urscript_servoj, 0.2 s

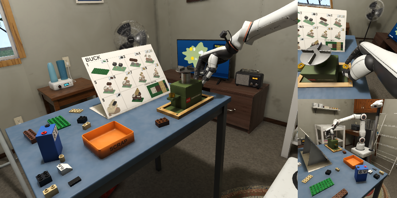R joints 30 -3 112 32 53 -42, 599 -113 96, 16 47 -87, 95 -30 1, 9, tips 22 44 176, 22 87 178, 9 61 93, -14 58 83, -30 58 74. Torso joints 251. Base. Camera 57 679 398, 71 -60 -37, -67 -74 -9
servoj([0.5217, -0.0549, 1.9489, 0.5669, 0.9210, -0.7388])
rq_move(239)
set_thumb([0.022, 0.044, 0.176])
set_index([0.022, 0.087, 0.178])
set_middle([0.009, 0.061, 0.093])
set_ring([-0.014, 0.058, 0.083])
set_little([-0.030, 0.058, 0.074])
set_torso([0.251])
set_base([0.000, 0.000, 0.0000])

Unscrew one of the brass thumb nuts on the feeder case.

servoj([0.5642, 0.0851, 1.7931, 0.5293, 1.2005, -1.0641])
rq_move(255)
set_thumb([0.023, 0.057, 0.173])
set_index([0.024, 0.074, 0.174])
set_middle([0.009, 0.063, 0.090])
set_ring([-0.014, 0.059, 0.080])
set_little([-0.030, 0.059, 0.073])
set_base([0.000, 0.000, 0.0002])
